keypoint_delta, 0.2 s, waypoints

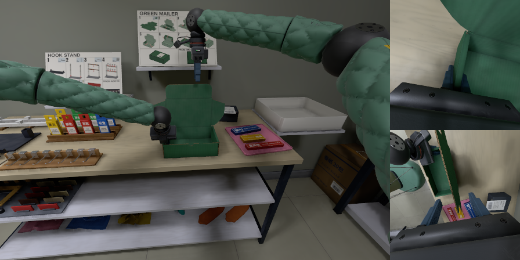R 10 139 736, 1 100 -5, -7 5 100, 64. L -142 438 653, -3 89 46, 100 0 7, 9. Base. Head -5 29. Camera 458, 0 49 87, 100 0 0

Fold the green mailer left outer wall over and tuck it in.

R501521494499503529502498482 L498514498492497506510497507 B500500500
